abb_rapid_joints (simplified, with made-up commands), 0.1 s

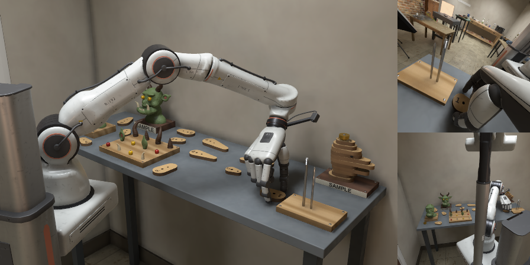R joints 56 51 64 -66 114 119, 296 -584 882, -9 -18 -98, -92 39 1, 41, tips 21 23 176, 22 110 178, 9 62 106, -14 57 94, -31 55 85. Torso joints 489. Base. Camera -905 -748 1513, 89 30 -35, 32 -95 -1
MoveAbsJ [55.6,51.2,63.7,-65.6,114.2,118.7], v10, fine, tool0;
g_MoveTo 41.3;
Set_thumb [21.1,23.2,176.3];
Set_index [21.5,109.9,177.8];
Set_middle [8.8,61.5,105.6];
Set_ring [-14.1,57.0,94.1];
Set_little [-30.6,55.3,84.8];
Set_torso [488.9];
Set_base [0.0,0.0,0.0];

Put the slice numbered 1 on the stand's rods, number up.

MoveAbsJ [55.5,51.8,63.3,-66.2,114.9,118.3], v30, fine, tool0;
g_MoveTo 31.2;
Set_thumb [21.1,32.2,176.3];
Set_index [21.5,101.9,177.8];
Set_middle [8.8,61.5,105.7];
Set_ring [-14.9,57.1,93.6];
Set_little [-30.3,55.4,84.8];
Set_base [0.1,0.0,0.0];
